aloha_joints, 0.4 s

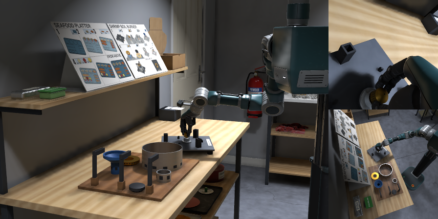R joints -18 38 25 99 11 -73 58, 359 -566 894, 1 0 -100, 37 -93 1, 18, tips 16 31 124, 24 64 126, 6 64 125, -10 42 56, -22 41 51. Torso joints 833. Base. Camera 590 1384 1390, -6 -98 -19, -100 6 0
[-0.316, 0.663, 0.440, 1.729, 0.185, -1.279, 1.017, 0.19, 0.016, 0.031, 0.124, 0.024, 0.064, 0.126, 0.006, 0.064, 0.125, -0.010, 0.042, 0.056, -0.022, 0.041, 0.051, 0.833, 0.000, 0.000, 0.000]

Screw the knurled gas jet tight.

[0.087, 0.527, 0.374, 1.499, -0.201, -1.817, 1.574, 0.03, 0.019, 0.050, 0.118, 0.022, 0.051, 0.122, 0.006, 0.055, 0.122, -0.010, 0.041, 0.056, -0.021, 0.041, 0.052, 0.833, 0.000, 0.000, 0.000]
